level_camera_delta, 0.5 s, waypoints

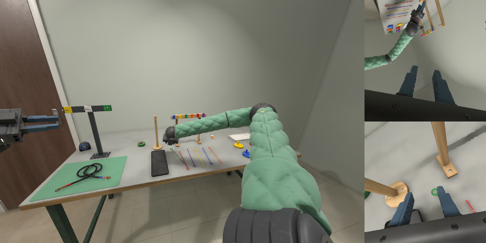R -95 471 846, -15 71 69, 98 18 3, 45. L -476 154 426, 74 12 66, -51 -53 67, 30. Camera 545, 0 33 94, 100 0 0

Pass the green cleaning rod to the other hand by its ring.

R503531509514528479500 L500500500
